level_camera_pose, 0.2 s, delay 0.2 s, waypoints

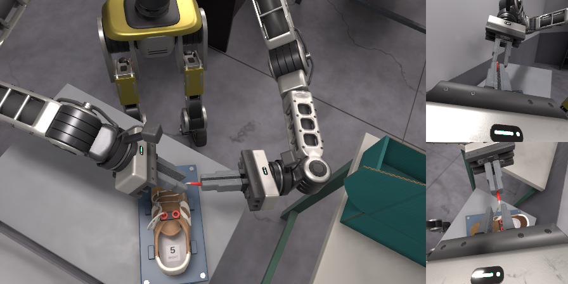R -8 580 182, 73 67 -15, 11 -33 -94, 19. L 44 576 181, -99 -5 -11, -12 31 94, 5. Base. Camera 1647, 9 91 41, 100 -9 0
R498645295573567485511467406019 L511644295401495489488531594005 B500500500

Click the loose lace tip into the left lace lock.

R498642295580559490511468406019 L511644295401495489488531594000
